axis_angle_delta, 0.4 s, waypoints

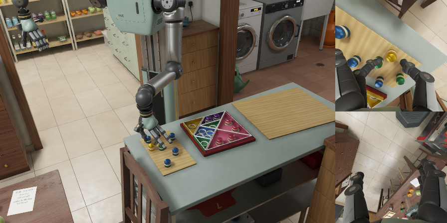R 491 -379 1253, 0 0 -100, 0 100 0, 126, tips 0 -75 145, 23 74 147, 0 74 147, -23 74 147. L 526 332 887, 0 5 -100, -10 -99 -5, 41, tips 0 30 145, 23 -103 129, 0 -29 147, -23 -103 129. Base. Camera 1507 1041 1817, -72 -44 -54, -49 87 -6

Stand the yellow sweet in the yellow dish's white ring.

right position: 0.0 0.1 0.0; rotation: -0.61 -0.79 0.09 0.1; ring: 0.0 0.0 0.0
left position: -0.1 0.1 -0.4; rotation: -0.41 -0.76 0.51 0.4; gripper: 3.5; thumb: 0.0 -0.4 0.0; index: 0.0 0.0 0.0; middle: 0.0 0.4 0.0; ring: 0.0 0.1 0.0
base: 0.0 0.0 0.0
